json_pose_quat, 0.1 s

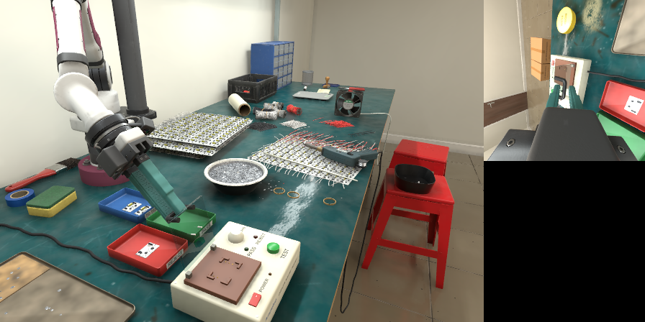R 260 450 145, -1 71 -71, 1 -71 -71, 18. Camera 591 738 417, -82 -41 -40, -45 89 0
{"arm": {"position": [0.260, 0.450, 0.145], "rotation": [0.382, -0.924, -0.005, 0.002], "gripper": 0.018}}

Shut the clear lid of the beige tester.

{"arm": {"position": [0.260, 0.450, 0.146], "rotation": [0.383, -0.924, -0.004, 0.001], "gripper": 0.000}}
